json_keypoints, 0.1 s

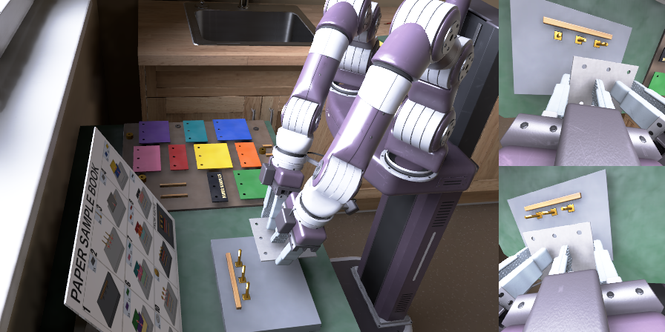R 392 266 913, 21 24 -95, 0 -97 -25, 38. L 391 353 914, 22 -25 -94, 0 -97 25, 38. Base. Camera 622 941 1555, -20 -79 -59, -98 19 8
{"right": {"points": [366.6, 236.9, 1026.4, 391.5, 293.8, 919.7, 391.6, 237.9, 905.5]}, "left": {"points": [364.9, 383.0, 1027.6, 391.5, 325.5, 921.7, 391.4, 381.2, 907.1]}, "base": [0.0, 0.0, 0.000]}

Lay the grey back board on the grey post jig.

{"right": {"points": [350.5, 268.8, 1020.0, 374.9, 326.7, 913.9, 375.3, 271.7, 899.2]}, "left": {"points": [348.0, 414.3, 1020.6, 373.7, 356.9, 914.5, 373.7, 411.9, 900.0]}, "base": [0.2, 0.0, 0.000]}
